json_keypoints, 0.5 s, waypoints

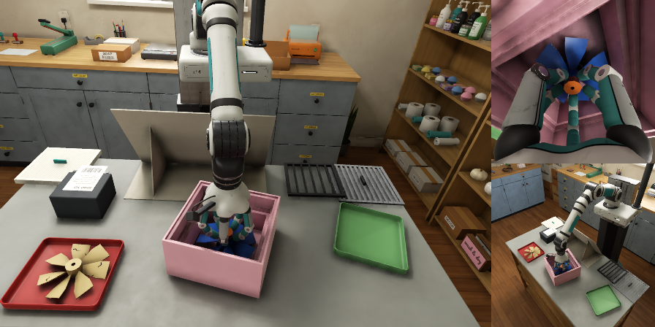R 718 12 63, 0 0 -100, -98 19 0, 35, tips 0 -26 146, 24 -8 146, 15 20 146, -15 21 147, -24 -8 146. Base. Camera 1216 -32 599, -82 13 -56, 13 99 5
{"arm": {"points": [718.5, 11.8, 182.8, 745.3, 6.2, 62.8, 691.4, 16.9, 62.9], "thumb": [0.0, -25.6, 146.4], "index": [24.0, -7.9, 146.3], "middle": [14.9, 20.5, 146.4], "ring": [-14.8, 20.9, 146.5], "little": [-24.0, -8.2, 146.4]}, "base": [0.0, 0.0, 0.000]}

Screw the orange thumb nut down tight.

{"arm": {"points": [718.1, 11.5, 183.2, 733.3, 6.0, 63.3, 703.6, 17.0, 63.2], "thumb": [0.0, -19.4, 146.0], "index": [18.1, -5.7, 145.4], "middle": [11.2, 15.6, 146.4], "ring": [-11.5, 15.8, 146.6], "little": [-17.8, -5.7, 145.7]}, "base": [0.0, 0.1, 0.000]}
